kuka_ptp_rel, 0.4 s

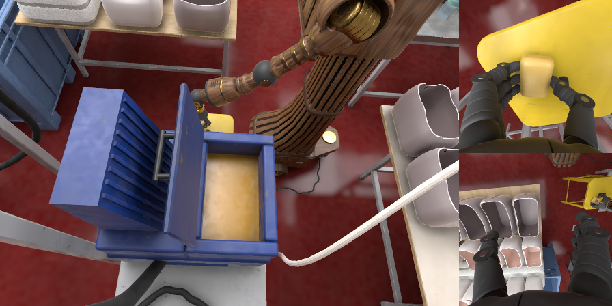R joints -6 144 118 -41 63 108, 436 -369 1329, 0 0 -100, 0 100 0, 126, tips 0 -75 145, 23 74 147, 0 74 147, -23 74 147. L joints 31 -3 26 -4 -57 -17, 547 198 673, 0 0 -100, -93 36 0, 44, tips 0 31 144, 23 -30 146, 0 -31 146, -23 -31 147. Torso joints 899. Camera 457 951 1980, -5 -41 -91, -100 -3 7

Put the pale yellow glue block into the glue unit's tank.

R: PTP_REL {A1 -0.06, A2 -0.19, A3 -0.02, A4 -0.22, A5 0.01, A6 0.07}
L: PTP_REL {A1 0.34, A2 0.04, A3 -0.84, A4 0.03, A5 0.50, A6 0.01}
L: GRIP(29.2)
L: SET_thumb({thumb_x 0.0, thumb_y -3.0, thumb_z -1.0})
L: SET_index({index_x 0.0, index_y 4.0, index_z -0.8})
L: SET_middle({middle_x 0.0, middle_y 4.0, middle_z -0.8})
L: SET_ring({ring_x 0.0, ring_y 4.0, ring_z -0.7})
SET_torso({t1 3.5})
